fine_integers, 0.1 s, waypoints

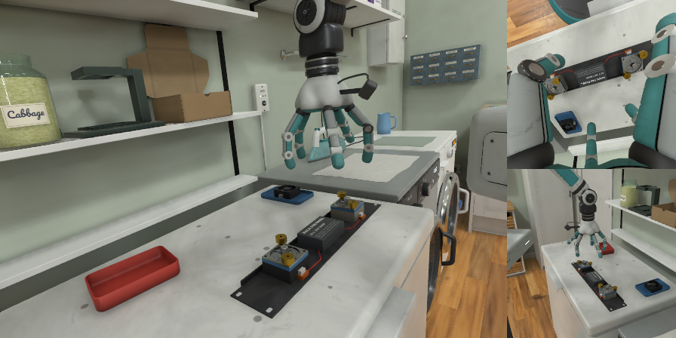R 451 193 190, 0 0 -100, 64 77 0, 127, tips 0 -73 147, 113 -37 129, 42 57 147, -42 57 147, -113 -37 129. Base. Camera -27 470 313, 94 -25 -24, -29 -95 -11
45050,19316,18967,-10616,-29536,-57,12750,0,-7317,14699,11260,-3683,12918,4182,5743,14699,-4180,5743,14700,-11260,-3684,12918,0,0,0

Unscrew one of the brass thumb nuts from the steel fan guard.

45773,18091,18121,-16679,-26587,-27,10474,0,-6403,14700,11233,-3647,12962,3346,4563,14698,-3345,4562,14699,-11233,-3648,12962,-24,16,1
